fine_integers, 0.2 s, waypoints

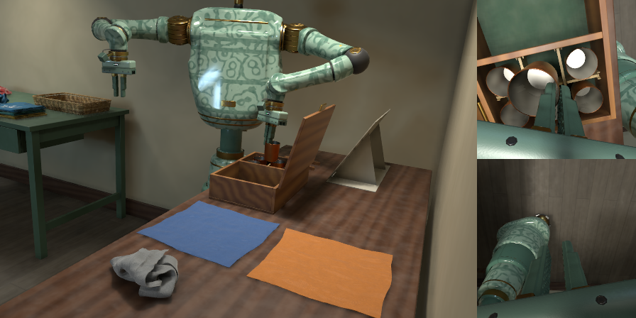R 328 -381 300, -1 1 -100, -4 -100 -1, 16. L 302 179 163, 8 -8 -99, -70 -72 0, 5. Base. Camera 1782 240 516, -95 -11 -28, -13 99 7
32760,-38148,30032,-31348,620,119,1578,30166,17865,16256,28687,-11613,1659,516,0,0,0

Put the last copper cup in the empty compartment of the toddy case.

32762,-38142,30032,-31348,619,117,1578,30264,17930,15223,28696,-11603,1658,502,-1,5,-3
